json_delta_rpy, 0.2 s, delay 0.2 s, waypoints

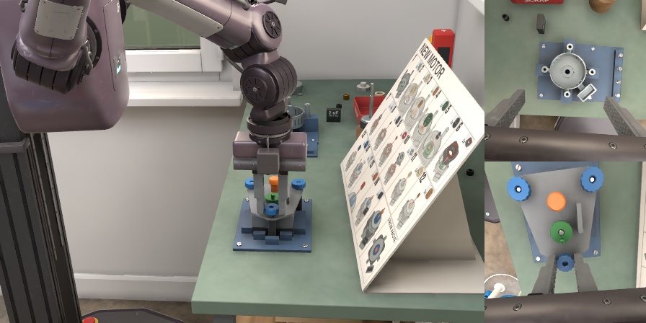R 409 -313 72, 0 0 -100, 99 -16 0, 24. L 429 167 146, 29 -5 -95, -16 -99 0, 110. Base. Camera 363 -1192 571, 0 90 -43, 100 -2 -4

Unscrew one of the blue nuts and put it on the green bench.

{"right": {"position": {"x": 0.2, "y": 0.3, "z": 7.0}, "rotation": {"roll": 0.2, "pitch": 0.0, "yaw": 36.0}, "grip": 0.00}, "left": {"position": {"x": -0.2, "y": 0.0, "z": -0.1}}, "base": {"forward": -0.1, "left": 0.0, "turn_left": 0.0}}
